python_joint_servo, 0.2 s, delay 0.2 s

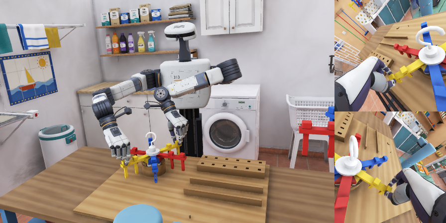R joints 81 36 -75 61 92 -59 -24, 721 -214 108, 2 0 -100, 72 69 2, 4, tips 16 34 123, 16 60 125, 6 45 62, -10 43 56, -22 42 51. L joints 103 2 -107 91 74 -98 132, 535 -22 107, 3 1 -100, -71 -70 -2, 4, tips 17 -35 123, 15 -61 125, 6 -45 62, -10 -43 56, -22 -42 51. Torso joints 717. Base. Camera 1635 104 570, -95 -14 -28, -12 99 -8
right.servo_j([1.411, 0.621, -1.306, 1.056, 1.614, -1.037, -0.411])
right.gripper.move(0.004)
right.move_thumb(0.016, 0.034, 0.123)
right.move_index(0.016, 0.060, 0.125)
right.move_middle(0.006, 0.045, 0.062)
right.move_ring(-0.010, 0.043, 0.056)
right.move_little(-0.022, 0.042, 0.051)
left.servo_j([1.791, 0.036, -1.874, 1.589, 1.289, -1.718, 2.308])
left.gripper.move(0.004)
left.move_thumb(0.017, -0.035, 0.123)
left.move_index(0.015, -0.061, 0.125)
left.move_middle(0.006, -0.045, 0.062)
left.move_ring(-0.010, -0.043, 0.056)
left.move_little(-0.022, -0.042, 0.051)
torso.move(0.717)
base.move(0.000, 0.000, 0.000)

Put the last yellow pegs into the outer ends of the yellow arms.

right.servo_j([1.417, 0.617, -1.306, 1.052, 1.614, -1.051, -0.409])
right.gripper.move(0.000)
right.move_thumb(0.019, 0.064, 0.109)
right.move_index(0.022, 0.029, 0.109)
right.move_ring(-0.010, 0.043, 0.057)
right.move_little(-0.021, 0.042, 0.051)
left.servo_j([1.793, 0.040, -1.867, 1.585, 1.296, -1.723, 2.294])
left.gripper.move(0.000)
left.move_thumb(0.020, -0.064, 0.110)
left.move_index(0.022, -0.028, 0.109)
